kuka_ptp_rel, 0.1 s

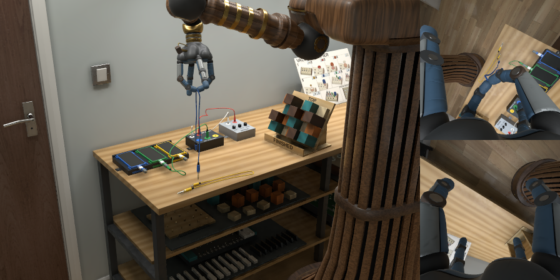R joints 100 83 -89 134 86 -96 -57, 411 -496 283, 0 0 -100, 0 100 0, 195, tips 0 -110 179, 109 0 179, 0 109 179, -109 0 179. L joints 96 110 -95 126 109 -95 -69, 355 538 367, -36 9 -93, 11 99 5, 0, tips 0 8 165, 135 0 167, 0 -8 165, -127 0 171. Torso joints 405. Base. Camera -1331 1165 938, 85 -34 -39, -38 -93 -1

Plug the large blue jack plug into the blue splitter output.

; hold
